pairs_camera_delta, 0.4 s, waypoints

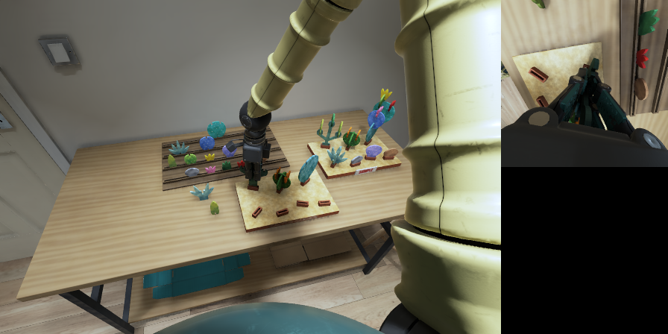R 10 23 820, -1 70 71, 22 -69 69, 4. Base. Camera 700, 0 -70 -71

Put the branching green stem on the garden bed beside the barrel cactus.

position x=+1 y=+6 z=+7 rotation rx=+0.0 ry=+0.1 rz=-0.2 grip=-4 | base forward=+0 left=+0 turn_left=+0.0
